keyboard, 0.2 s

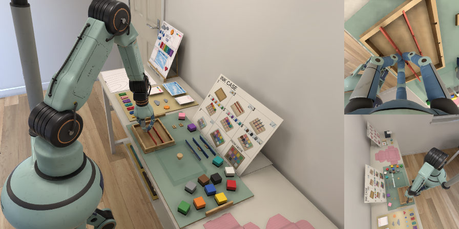R -96 787 954, 10 99 -1, 83 -9 -56, 0, tips 0 -8 145, 9 4 147, -6 2 145. Base. Camera 836, 2 59 81, 100 -4 0

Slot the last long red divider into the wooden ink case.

> a2 f2
